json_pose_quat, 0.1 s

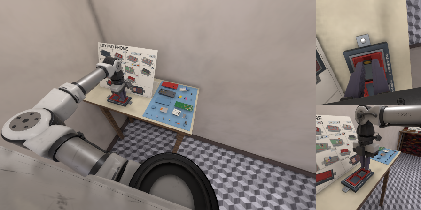R 645 359 42, -1 0 -100, -100 8 1, 14. Camera 244 21 530, 62 17 -77, 27 -96 0
{"arm": {"position": [0.645, 0.359, 0.042], "rotation": [0.002, 0.678, -0.735, -0.003], "gripper": 0.014}}

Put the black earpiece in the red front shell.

{"arm": {"position": [0.645, 0.361, 0.034], "rotation": [0.000, 0.678, -0.735, -0.004], "gripper": 0.012}}
